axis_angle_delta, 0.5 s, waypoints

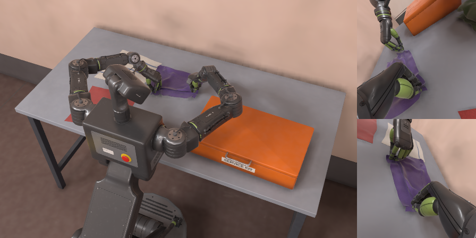R 592 -70 42, -2 1 -100, 57 82 0, 0, tips 13 44 124, 21 50 125, 4 50 125, -13 49 122, -27 49 109. L 533 137 16, -3 -4 -100, -22 97 -3, 0, tips 14 -37 125, 20 -49 125, 4 -49 125, -13 -47 122, -28 -49 109. Base. Camera -876 -674 1562, 61 29 -74, 41 -91 -2

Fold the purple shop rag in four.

right position: 0.0 0.0 0.1; thumb: 0.1 0.2 -0.1; index: 0.0 -0.1 -0.1; middle: 0.0 -0.1 -0.1; ring: 0.0 0.2 0.0; little: 0.0 0.3 0.0
left position: -0.1 0.0 2.2; rotation: -0.89 0.25 0.39 0.1; thumb: 0.4 -3.0 -1.3; index: 0.0 1.7 -0.7; middle: 0.1 0.7 -0.4; ring: 0.0 0.0 0.0; little: 0.0 0.0 0.0
base: 0.0 0.0 0.0
